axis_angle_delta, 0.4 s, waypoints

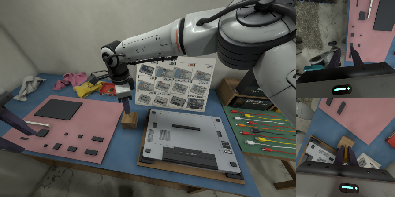R 471 97 945, 0 0 -100, 95 31 0, 17. L 291 371 1019, 0 0 -100, 100 5 0, 40. Base. Head 0 45. Camera 151 0 1336, 71 0 -71, 0 -100 0

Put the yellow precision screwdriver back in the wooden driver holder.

right position: 0.0 0.0 -0.4; rotation: -0.32 0.48 -0.81 0.2; gripper: 0.0
left position: 0.0 0.0 0.0
base: 0.0 0.0 0.0
